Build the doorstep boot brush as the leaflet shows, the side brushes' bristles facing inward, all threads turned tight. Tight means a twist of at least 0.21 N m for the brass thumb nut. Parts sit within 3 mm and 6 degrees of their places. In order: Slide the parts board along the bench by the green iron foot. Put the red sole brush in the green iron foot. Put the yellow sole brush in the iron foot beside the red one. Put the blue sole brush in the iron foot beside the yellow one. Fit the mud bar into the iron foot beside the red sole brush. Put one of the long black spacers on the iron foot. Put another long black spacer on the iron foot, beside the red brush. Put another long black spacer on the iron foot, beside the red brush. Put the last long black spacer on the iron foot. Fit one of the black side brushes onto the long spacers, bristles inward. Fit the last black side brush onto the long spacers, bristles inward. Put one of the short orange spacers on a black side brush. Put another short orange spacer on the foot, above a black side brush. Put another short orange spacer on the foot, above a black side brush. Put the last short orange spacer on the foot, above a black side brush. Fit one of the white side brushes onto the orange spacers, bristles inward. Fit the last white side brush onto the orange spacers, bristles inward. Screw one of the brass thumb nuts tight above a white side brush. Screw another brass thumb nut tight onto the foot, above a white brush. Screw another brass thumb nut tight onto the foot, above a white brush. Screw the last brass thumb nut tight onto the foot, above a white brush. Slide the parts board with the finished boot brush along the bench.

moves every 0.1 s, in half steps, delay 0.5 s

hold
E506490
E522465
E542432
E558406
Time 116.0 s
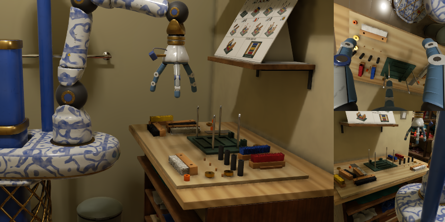C511 R507540572500600500493500600142t500418647i571541647m429541647e428467592

E563399
E554414
E535444
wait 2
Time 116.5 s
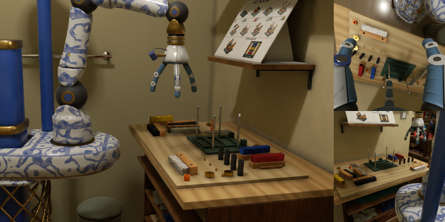C511 R507540572500600500493500600142t500418647i571541647m429541647e428467592

hold
hold
hold
hold
E499504
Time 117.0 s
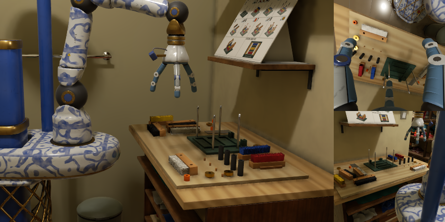C511 R507540572500600500493500600142t500418647i571541647m429541647e428467592

E494522
E486551
E478580
E475593
E478583
E485554
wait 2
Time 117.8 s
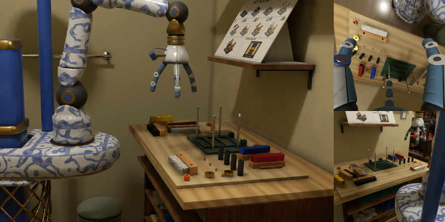C511 R507540572500600500493500600142t500418647i571541647m429541647e428467592

hold
hold
hold
hold
B499499502
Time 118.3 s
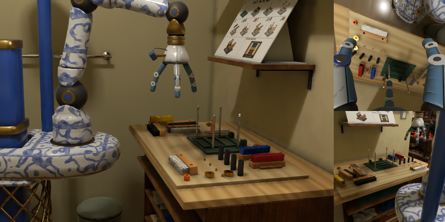C511 R507540572500600500493500600142t500418647i571541647m429541647e428467592

B495494511
B489484527
B484475543
B481470551
B481471550
B485477539
B491487522
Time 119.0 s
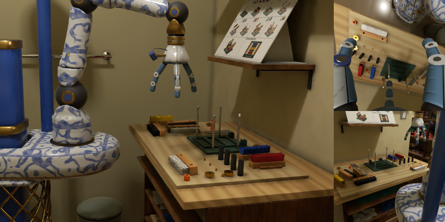C511 R506540573500600500490500600142t500418647i571541647m429541647e426467590

hold
hold
hold
hold
hold
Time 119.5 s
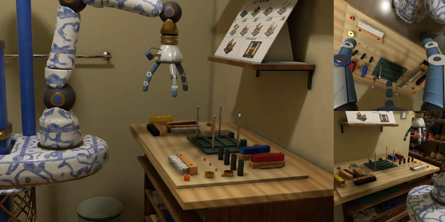C511 R501540575500600500476500597142t500418647i571541647m429541647e420467582

hold
R507502513t500503500i497499500m503499500
R513506524500498500500t500505500i496498500m504498500
R516508532i496498500m504498500
R516506532500498500500t500504500i497498500m503498500
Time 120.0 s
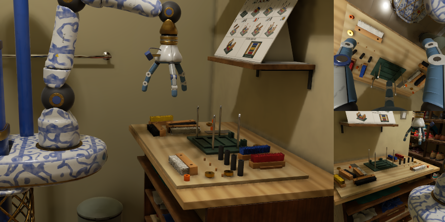C511 R501540575500600500475500597142t500418647i571541647m429541647e420467581

R514506532t500503500i497498500m503498500
R516508532500498500500t500503500i497498500m503498500
R516508532t500503500i497498500m503498500
R516506532500498500500t500503500i497498500m503498500
R516506532t500503500i497498500m503498500
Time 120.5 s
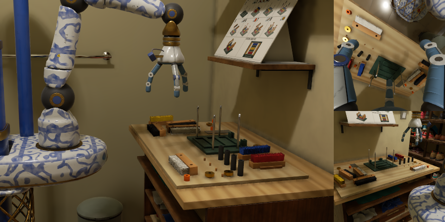C511 R504542581500600500473500596136t500424647i566538647m434538647e423468582

R516508532500498500500t500503500i497498500m503498500
R516508532t500503500i497498500m503498500
R514506532502498500500t500503500i497498500m503498500
R516506532502498498500t500503500i497498500m503498500
R517506530500498498500t500503500i497498500m503498500
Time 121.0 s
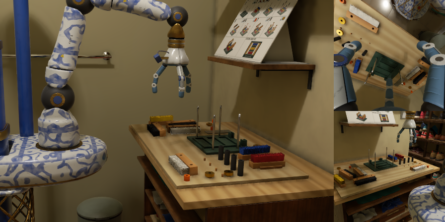C511 R508543589500600500472500596125t500429647i561535647m439535647e427469584

R517508530500498500500t500503500i497498500m503498500
R516508532500496500500t500503500i497498500m503498500
R516508532t500503500i497498500m503498500
R516506532t500503500i497498500m503498500
R516506532t500503500i497498500m503498500
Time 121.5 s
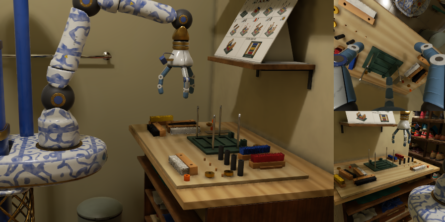C511 R512545598500600500470500596115t500434647i556532647m444532647e432470587

R516506532500498500500t500503500i496498500m504498500
R514506532t500503500
R516508532502498500500t500503500i496498500m504498500
R516508532502498500500t500503500i496498500m504498500
R516508532t500503500i496498500m504498500
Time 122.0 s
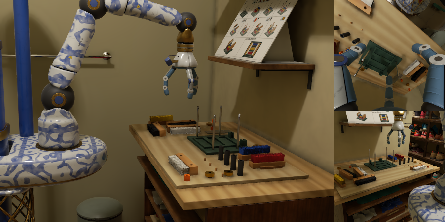C511 R517547606500600500469500595105t500439647i552530647m448530647e437473590

R517506530500498498500t500503500i496498500m504498500
R517506530500496498500t500503500i496498500m504498500
R517506530t500503500i496498500m504498500
R516508532500498500500t500503500i496498500m504498500
R516506532t500504500i496497500m504497500
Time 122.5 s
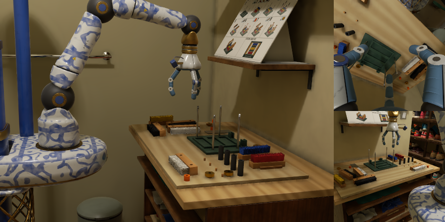C511 R521549615499600500467500594093t500443647i546527647m454527647e443476593

R516506532500498500500t500504500i496497500m504497500
R516508532t500504500i496497500m504497500
R516508532500498500500t500505500i495498500m505498500
R516508532t500505500i495498500m505498500
R516506532t500505500i495497500m505498500
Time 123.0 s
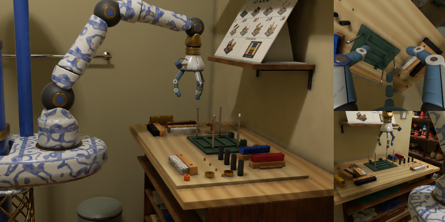C511 R525551623500600500465500594082t500448647i541524647m459524647e448479597

R516506532502498498500t500505500i495497500m505497500
R517508530t500505500i495497500m505497500
R517506530500498500500t500505500i495497500m505497500
R516508532500498500500t500506500i495497500m505497500
R516508534500498500500t500506500i495497500m505497500
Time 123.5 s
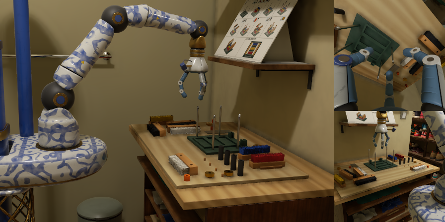C511 R529553631499600499464500593069t500455647i535520647m465521647e453483601

R514506532500498500500t500506500i495497500m505497500
R515508530500498500500t500506500i495497500m505497500
R515512526t500506500i495497500m505497500
R510518517t500506500i495497500m505497500
R505526511t500506500i495497500m505497500
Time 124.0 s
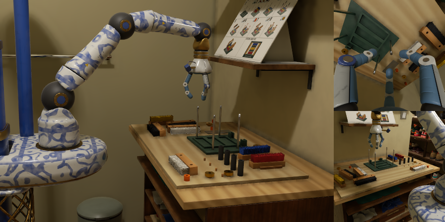C511 R533555640500600500462500592050t500464647i527516647m473516647e459490606

R502530504500498498500t500506500i495497500m505497500
R502530502t500506500i495497500m505497500
R500518500t500506500i495497500m505497500
Rt500506500i495497500m505497500
Rt500506499i494497499m505497499
